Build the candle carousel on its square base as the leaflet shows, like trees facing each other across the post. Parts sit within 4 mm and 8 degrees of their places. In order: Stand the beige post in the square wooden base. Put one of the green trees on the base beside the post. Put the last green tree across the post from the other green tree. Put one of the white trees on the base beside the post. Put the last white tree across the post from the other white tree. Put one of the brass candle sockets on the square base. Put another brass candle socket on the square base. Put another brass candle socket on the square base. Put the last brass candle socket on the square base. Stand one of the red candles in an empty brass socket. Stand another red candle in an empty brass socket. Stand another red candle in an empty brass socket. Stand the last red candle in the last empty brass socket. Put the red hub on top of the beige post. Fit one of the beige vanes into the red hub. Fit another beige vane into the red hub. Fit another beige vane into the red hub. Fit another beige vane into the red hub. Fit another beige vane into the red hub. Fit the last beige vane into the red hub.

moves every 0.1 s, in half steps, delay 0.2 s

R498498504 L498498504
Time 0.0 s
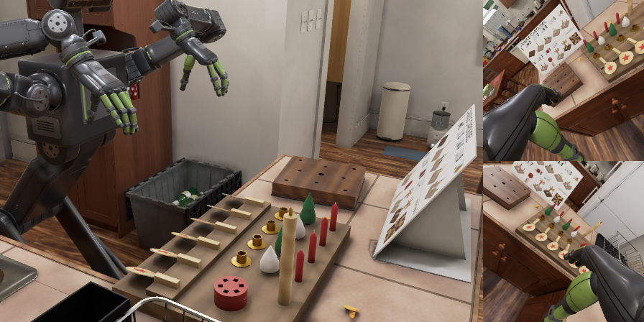C521 R430577498499600500591501459096t515488623i521606624m504606625r487607622l472604602e336543487 L474573572500600500409500541096t515512623i521394624m504394625r487393622l472396602e475540654

hold
Ri501500500r500489501l500498501
Ri502500500m501500500r500458494l502476507
R500496502m502500500r502437467l506446496
Rm502500500r503451448l507440468
Ri501500500l505464455
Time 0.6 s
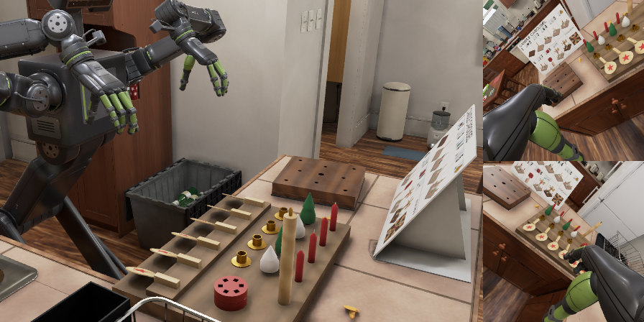C521 R430577498499600500591501459096t515488623i523605624m505606625r487575619l473587608e336543487 L474573572500600500409500541096t515512623i521394624m504394625r487393622l472396602e475540654

Rl501490466
Rl500501485
Rr500500498
R498492504r500501496l500501497 L500492502
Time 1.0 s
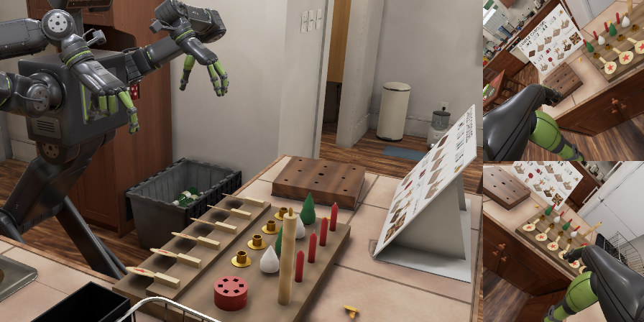C521 R430577498500600500591501459096t515488623i524605624m506606625r490539571l479538564e336543487 L474573572500600500409500541096t515512623i521394624m504394625r487393622l472396602e475540654

R498478504r500501496e500482500 L500480502e500482498
R498462502r500500498e500466500 L498462502e500464500
R500450502r500500499e500456500 L498450504e500454500
R500448504e500454502 L498448504e498456498
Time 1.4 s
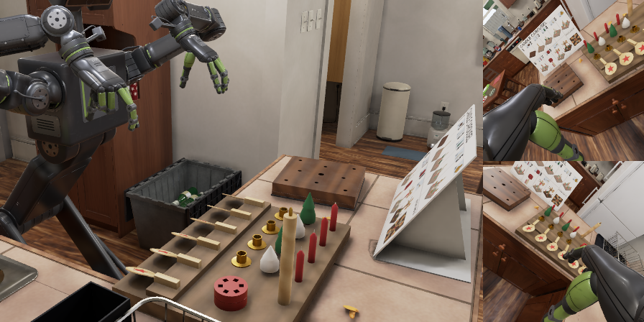C521 R430574498500600500591501459096t515488623i524605624m506606625r490540567l478539560e336541487 L474570572500600500409500541096t515512623i521394624m504394625r487393622l472396602e475538654

R498454504e500458502 L500454504e500458498
R498462502e498464498 L498462504e502462500
R498472502e500470496 L498474502e504466500
hold
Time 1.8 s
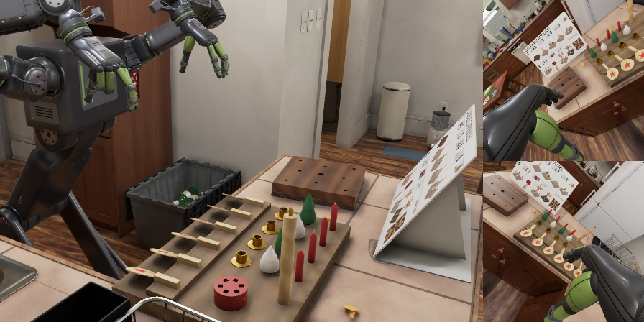C521 R430564498500600500591501459096t515488623i524605624m506606625r490540566l478539559e336531487 L475559572500600500409500541096t515512623i521394624m504394625r487393622l472396602e475529654

hold
hold
hold
hold
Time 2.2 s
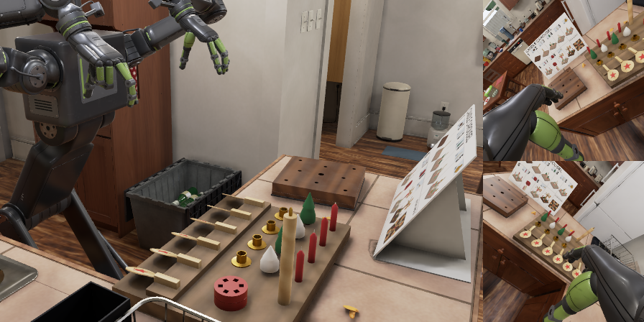C521 R430562498499600501591501459096t515488623i524605624m506606625r490540566l478539559e336528486 L475558571500600500409500541096t515512623i521394624m504394625r487393622l472396602e475524654

B501500500
B507502500
B516505500
B526509499
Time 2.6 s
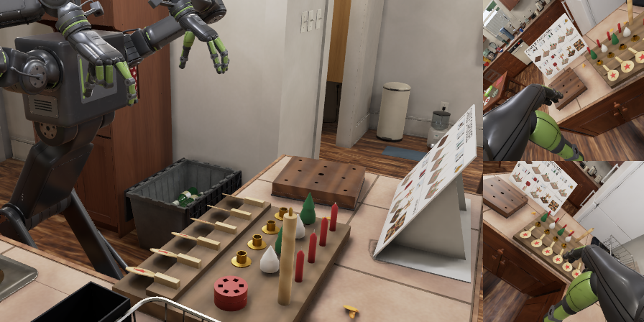C521 R430561498500600500591500459096t515488623i524605624m506606625r490540566l478539559e336528487 L474557572500600500409500541096t515512623i521394624m504394625r487393622l472396602e475524654

B535512499
B543514499
B549515499
B552517499
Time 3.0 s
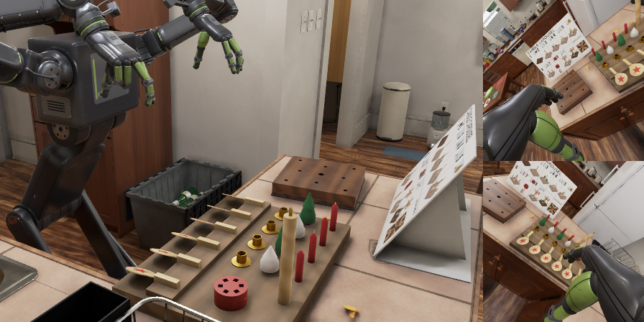C521 R442561497500600500591500459096t515488623i524605624m506606625r490540566l478539559e347527486 L487557570501600500409501541096t515512623i521394624m504394625r487393622l472396602e486525653

B553517499
B553517499
B551516499
B546515499
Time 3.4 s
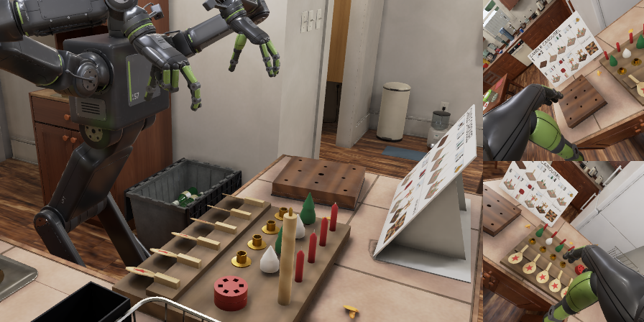C521 R467562494499600500591501458096t515488623i524605624m506606625r490540566l478539559e369528483 L512558567500600500409500542096t515512623i521394624m504394625r487393622l472396602e510524650

B540513499
B533511500
B524507500
B513504500
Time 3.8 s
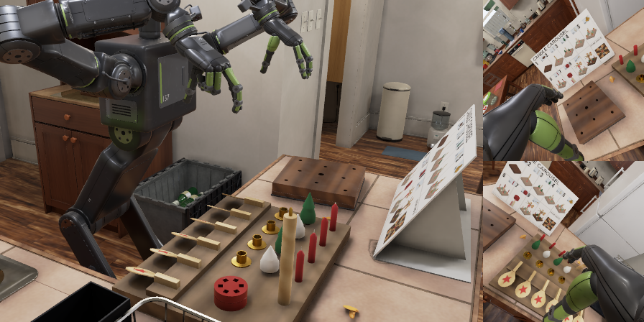C521 R487562491499600500591501458096t515488623i524605624m506606625r490540566l478539559e390528481 L532558564500600500409500542096t515512623i521394624m504394625r487393622l472396602e531524647

hold
hold
hold
hold
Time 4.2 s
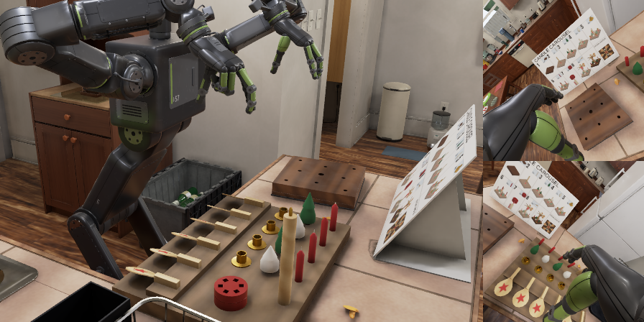C521 R492562491499600500591501458096t515488623i524605624m506606625r490540566l478539559e397528480 L537557564500600500409500542096t515512623i521394624m504394625r487393622l472396602e538524646

hold
hold
hold
hold
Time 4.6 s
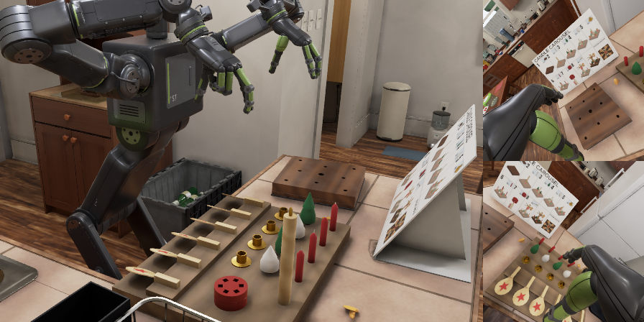C521 R492562491499600500591501458096t515488623i524605624m506606625r490540566l478539559e397528480 L537557564500600500409500542096t515512623i521394624m504394625r487393622l472396602e538524646

hold
hold
hold
R502498502502500498500
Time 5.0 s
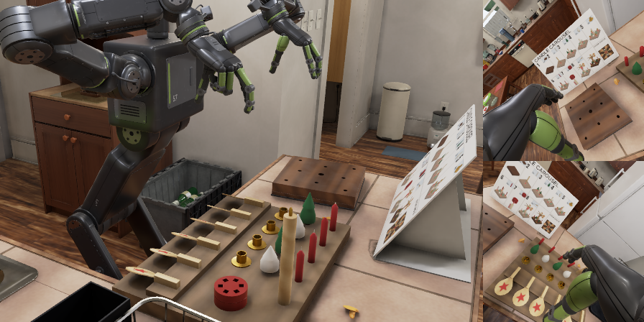C521 R491561491500600500591501458096t515488623i524605624m506606625r490540566l478539559e397528480 L536557564500600500409500542096t515512623i521394624m504394625r487393622l472396602e538524646

R506496504508502495500
R508492503513506491500e494508498
R512490501521508484500e490514497
R516486501527508480500e488520495
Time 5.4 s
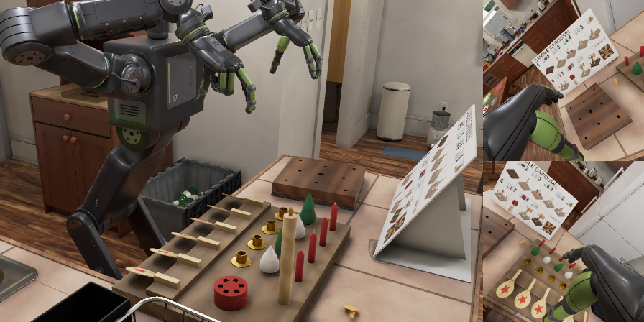C521 R493561491502600504590500457096t515488623i524605624m506606625r490540566l478539559e397528479 L537557564500600500409500542096t515512623i521394624m504394625r487393622l472396602e538524646

R520480499532510476500e487526493
R524476496540514473500e487532491
R528468492548516469500e487538491
R531462484553518462500e487544491
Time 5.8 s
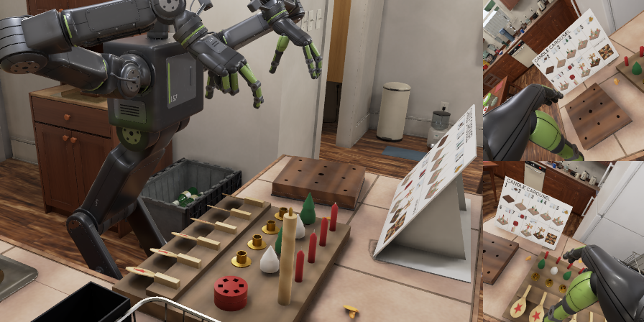C521 R497558491518595526587497450096t515488623i524605624m506606625r490540566l478539559e395533478 L537557564500600500409500542096t515512623i521394624m504394625r487393622l472396602e538524646

R532452476557520458500e489550489
R531444464563520455500e493550488
R529440450571522453500e495558488
R525436434577524450500e499562488
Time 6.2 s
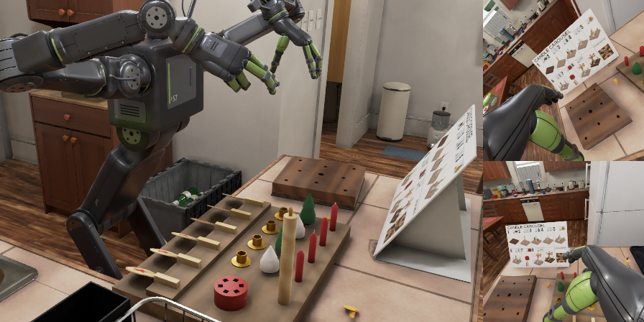C521 R506548488547568557578498437096t515488623i524605624m506606625r490540566l478539559e392542476 L537557564500600500409500542096t515512623i521394624m504394625r487393622l472396602e538524646

R522436416583526448500e505564488
R517442397588528446500e517570485 L500498504
R509450379594528445500e523574484
R502458363602526443500e533568486
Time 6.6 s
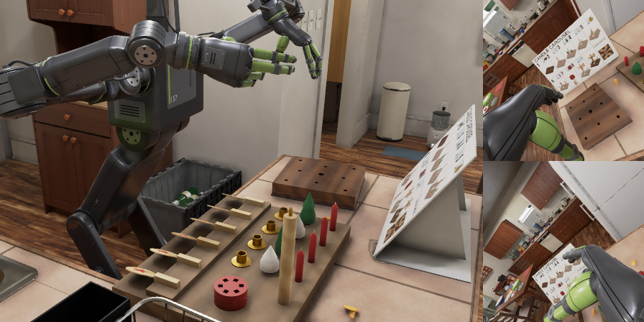C521 R513532472573505568567514427096t515488623i524605624m506606625r490540566l478539559e392554474 L537557564500600500409500542096t515512623i521394624m504394625r487393622l472396602e538524646

R495470348612526438500
R490496338620522437500
R491524342628514435500
R497536374632500434500
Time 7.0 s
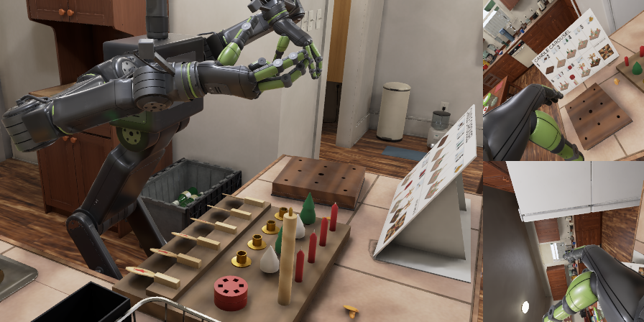C521 R514522438569432525566544439096t515488623i524605624m506606625r490540566l478539559e399569471 L537557564500600500409500542096t515512623i521394624m504394625r487393622l472396602e538525646

R504534417626482437500
R510528449620470437500
R518528467616464438500
R527530478614464436500e530490494
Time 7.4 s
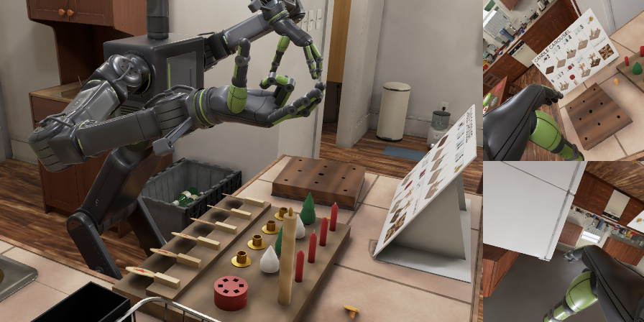C521 R514529410535422448589545492096t515488623i524605624m506606625r490540566l478539559e411578470 L537557564500600500409500542096t515512623i521394624m504394625r487393622l472396602e538524647

R535532487614464436500e532488494
R542530499614464438500e534492496
R549528515614464438500e534496498
R550522521614468440500e534492498
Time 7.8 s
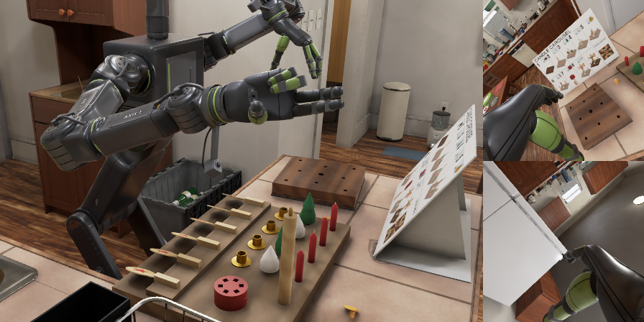C521 R521539403531475408593487535096t515488623i524605624m506606625r490540566l478539559e417577469 L537557564500600500409500542096t515512623i521394624m504394625r487393622l472396602e538524646

R543520517614474442500e536492497
R535520510616482444500e536494499
R532524506618486445500e540498501
R531520508617490448500e540496501
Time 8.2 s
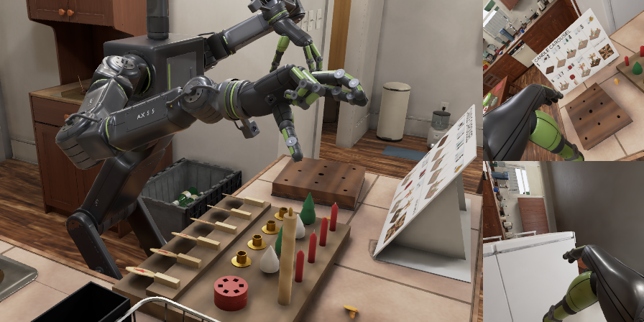C521 R532547407553537424567427512096t515488623i524605624m506606625r490540566l478539559e425576468 L537557564500600500409500542096t515512623i521394624m504394625r487393622l472396602e538524646

R533516514613490450500e538498503
R533510520611490454500e542496503
R536514528606492466500e544490503
R532530532578496500500e538478505
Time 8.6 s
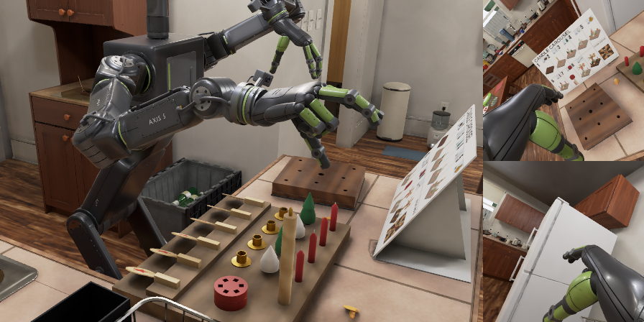C521 R540553410576560476540427445096t515488623i524605624m506606625r490540566l478539559e433575469 L537557564500600500409500542096t515512623i521394624m504394625r487393622l472396602e538524646

R516550527535498538500e534464502
R495556518504496556500e524458500
R479550512492496559500e518460501
R466540506492498555500e518464501
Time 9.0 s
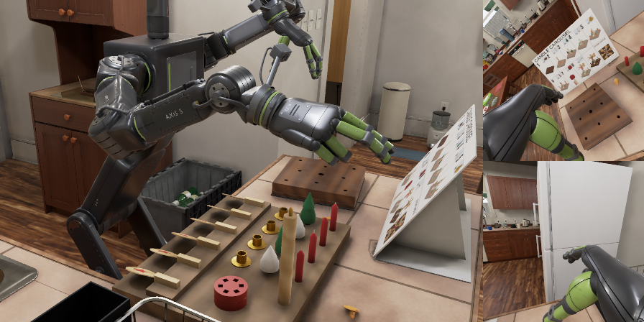C521 R545562417570571507546463419096t515488623i524605624m506606625r490540566l478539559e441571470 L537557564500600500409500542096t515512623i521394624m504394625r487393622l472396602e538524646

R460530503494498551500e516466503
R456522503495500546500e514466503 Le500498498
R456514503497500542500e512470505
R454510501497502536500e512474501
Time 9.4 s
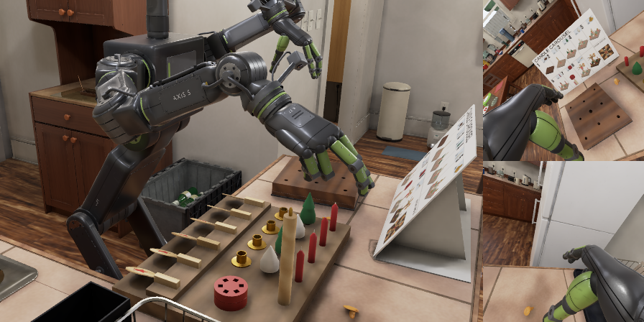C521 R537572417536593503559480422096t515488623i524605624m506606625r490540566l478539559e443563470 L537557564500600500409500542096t515512623i521394624m504394625r487393622l472396602e538524646

R458502501498502530500e510478503
R462500501500502526500e510476503
R470498502500502522500
R476496504499502516500
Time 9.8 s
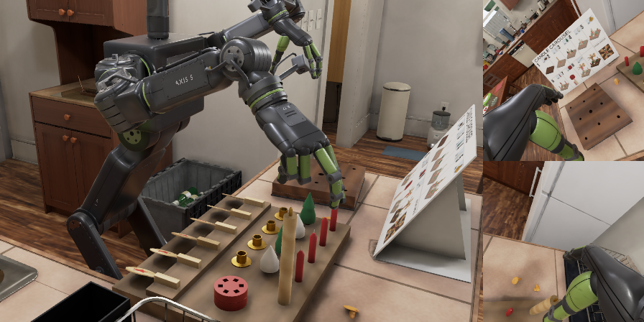C521 R526575416511599501561494421096t515488623i524605624m506606625r490540566l478539559e444557470 L537557564500600500409500542096t515512623i521394624m504394625r487393622l472396602e538524647

R482496503499500510500
R490496503500500506500
hold
hold
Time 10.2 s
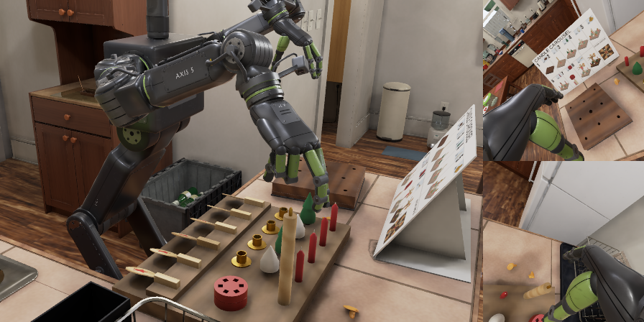C521 R521574415501600500561500421096t515488623i524605624m506606625r490540566l478539559e445555471 L537557564500600500409500542096t515512623i521394624m504394625r487393622l472396602e538524647

hold
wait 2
R496494506
hold
R498494506
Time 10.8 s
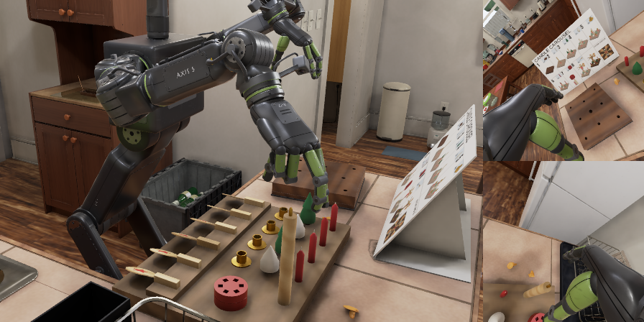C521 R521574415500600501561500421096t515488623i524605624m506606625r490540566l478539559e445554471 L537557564500600500409500542096t515512623i521394624m504394625r487393622l472396602e538524647

hold
hold
hold
R498508504498500500500t500509501i500487501m500491500 L502498524
R498516504t500512501i500485501m500488500 L505498548
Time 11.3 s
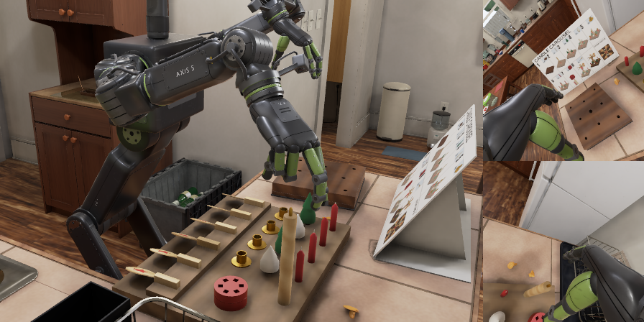C521 R521574416500600500561500421096t515488623i524605624m506606625r490540566l478539559e445554471 L537557564500600500409500542096t515512623i521394624m504394625r487393622l472396602e538524647

Rt500514501i500488500m500488500 L511498573
R498500506t500512500i500489500m500488500 L517498595
Rt500512500i500488500m500488500 L520498607
Rt500511500i500495500m500488500 L520498611
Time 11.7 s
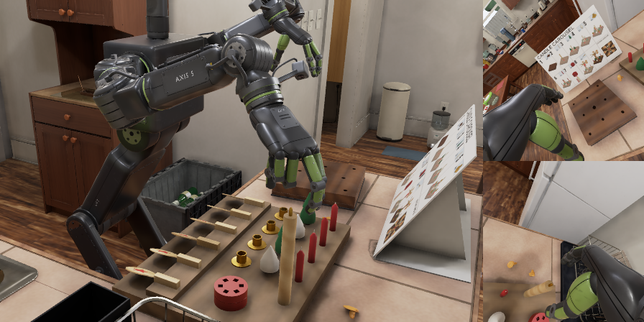C521 R521577416500600500561500421078t515500624i524591625m506595625r490540566l478539559e444556470 L538557572501600500409501542096t515512623i521394624m504394625r487393622l472396602e538526655

Rt500504500i500496500m500495500 L518498609
Rt500503500m500496500 L518498609
Rt500502500 L518498609e459540601
Rt501512498i499493499m500493498r500501498l501500498 L520498611e451542598
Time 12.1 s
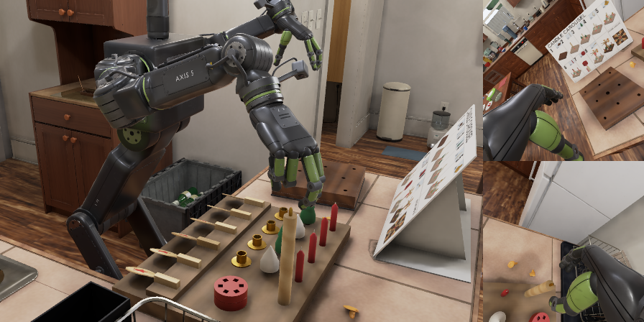C521 R521576416500600500561500421054t515513624i524581625m506581625r490540566l478539559e444556470 L542557596501600500409501542096t515512623i521394624m504394625r487393622l472396602e535534678

Rt500504500i500497500m500497500r500501500l501500500 L520496611
Rt500498500i500501500m500501500r500500501 L518498609
Rl500500501 L517500601
L517498591
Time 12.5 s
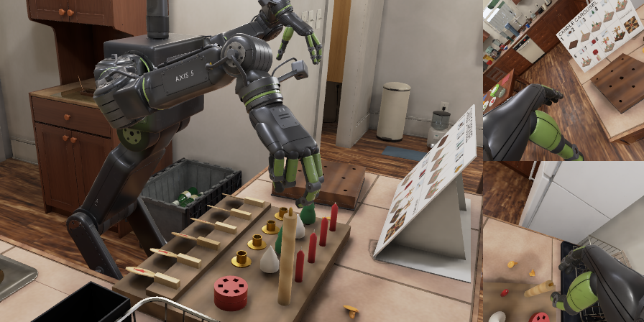C521 R521576416500600500561500421040t516520624i523575625m506576624r490541565l479539558e444556470 L546557620501600500409501542096t515512623i521394624m504394625r487393622l472396602e524543699

R498498500 L511498569
L507498548
L504498524
hold
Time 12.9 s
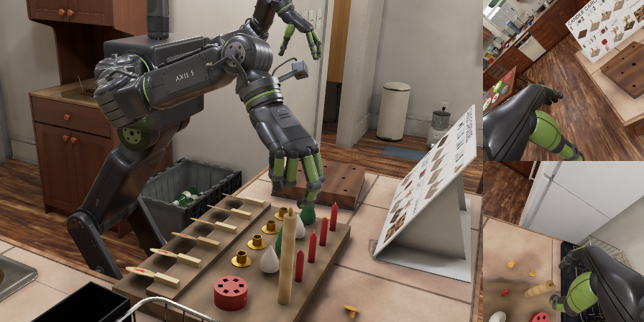C521 R521576416500600500561500421049t515515624i523578625m506579625r490540566l479539559e444556470 L549557639500600500409500542096t515512623i521394624m504394625r487393622l472396602e513553711

hold
hold
hold
L496496502
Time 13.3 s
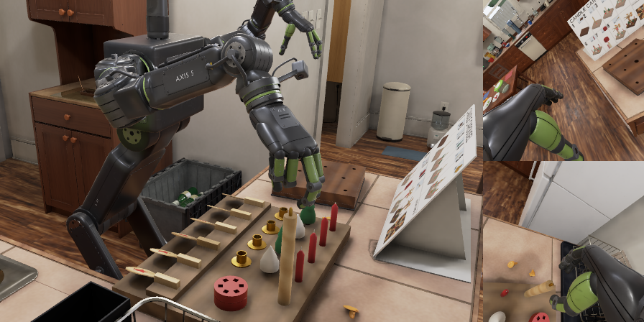C521 R521577416500600500561500421049t515515624i523578625m506579625r490540566l479539559e444556470 L550557642500600500409500542096t515512623i521394624m504394625r487393622l472396602e511554713

R498498500
L496496502
R498498500
hold
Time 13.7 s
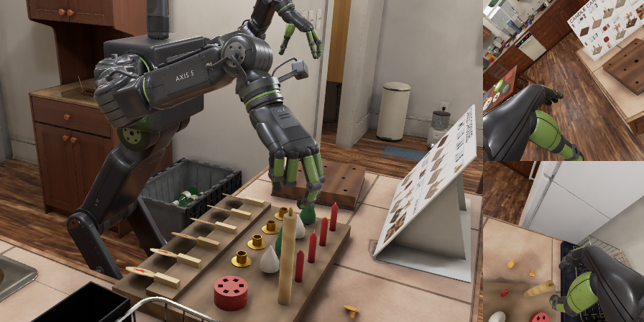C521 R521577416500600500561500421049t515515624i523578625m506579625r490540566l479539559e444556470 L549557642500600500409500542096t515512623i521394624m504394625r487393622l472396602e511554712

hold
R498518504500496500500t500506500i500495500m500496500
R498542506500492500500
R498562504500494500500i500495500m500496500
R498570502500496500500t500504500i500495500m500496500
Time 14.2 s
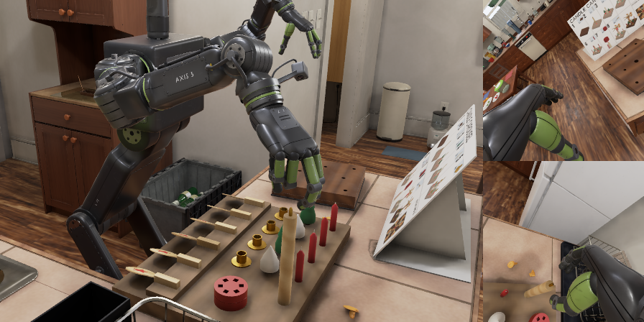C521 R521578416500600500562500421047t515516624i523577625m506578625r490540566l479539559e444557470 L549557642500600500409500542096t515512623i521394624m504394625r487393622l472396602e511554713

R498560500i500495500m500496500
R498540502t500503500i500495500m500496500
R498520502t500504500i500495500m500496500
R498504502i500495500m500496500
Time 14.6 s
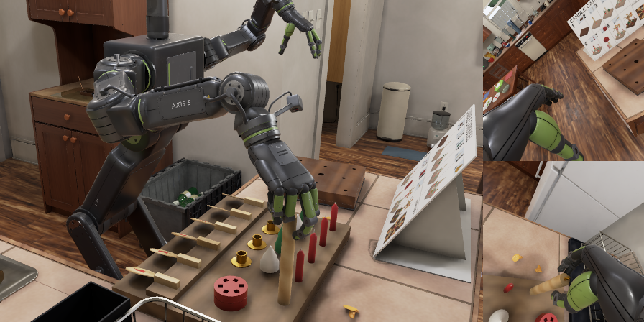C521 R521592416499600500565500424034t515522624i523570625m506572625r490540566l479539559e440563469 L549557642500600500409500542096t515512623i521394624m504394625r487393622l472396602e511554713

Rt500504500i500495500m500496500
Rt500504500i500495500m500496500
Rt499504500i500495500m500496500
Rt499504500i500495500m500496500
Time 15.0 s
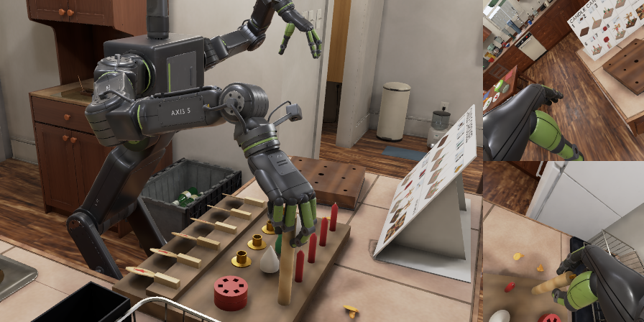C521 R521595417500600500565500424025t516526624i523564625m506567625r490540566l479539559e439565469 L549557642500600500409500542096t515512623i521394624m504394625r487393622l472396602e511554712

Rt500499500i500500499m500496500
Rm500496501
Ri500501500m500496501
Rm500495500
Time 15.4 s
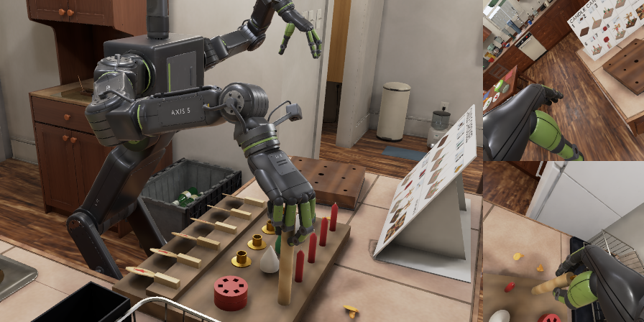C521 R521595416500600500565500424018t514528625i524561626m506562625r490540566l479539559e439565469 L549557642500600500409500542096t515512623i521394624m504394625r487393622l472396602e511554712

Ri500501500m500494499
Rm500494499
Rm500495500
Rt500506499i500498500m500499499r500500499
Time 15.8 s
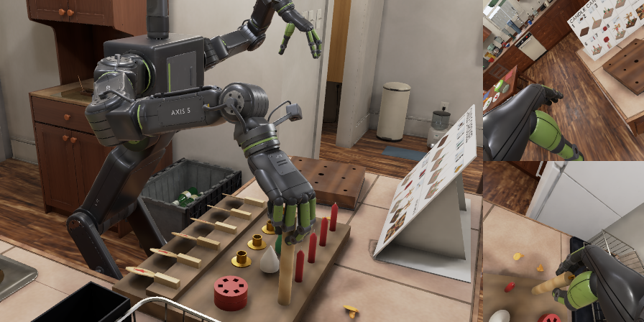C521 R521595416500600500565500424017t515527624i524562626m506556626r490540566l479539559e439565469 L549557642500600500409500542096t515512623i521394624m504394625r487393622l472396602e511554712

R498496502t500506500i500496500m500498500
R498486502t500503500i500498500
R498474502t501506499i499497499m500497499
R498468502t502514495i498493497m500494496r500500497l500500497e502482500
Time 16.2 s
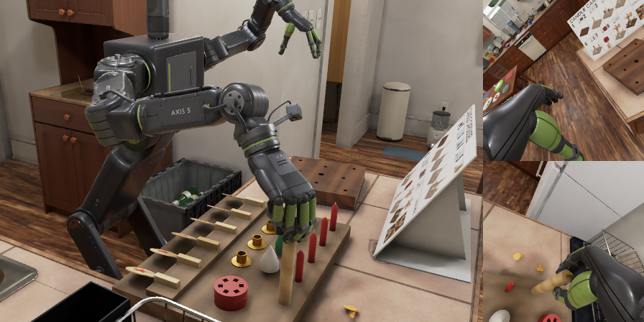C521 R521595417500600500565500424013t515529624i524562626m506552625r490540566l479539559e439565469 L549557642500600500409500542096t515512623i521394624m504394625r487393622l472396602e511554712

R498466502t502519493i498490496m499492495l501500497
R498458504t502517494i498489496m499495497r500500497
R501448508t501510497i500495499m500496499r500500497l501501498
R506434522i500498500r500500497l500500498
